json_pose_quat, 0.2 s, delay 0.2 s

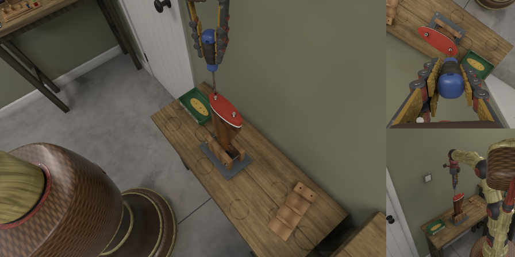R 561 -283 505, 2 0 -100, -34 94 -1, 30. Base. Camera 267 -522 813, 32 40 -86, 62 -78 -13
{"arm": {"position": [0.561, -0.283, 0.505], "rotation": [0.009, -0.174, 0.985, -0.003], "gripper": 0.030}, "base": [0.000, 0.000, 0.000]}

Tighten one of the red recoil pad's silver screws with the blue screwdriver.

{"arm": {"position": [0.562, -0.285, 0.504], "rotation": [0.004, -0.598, 0.801, -0.002], "gripper": 0.000}}
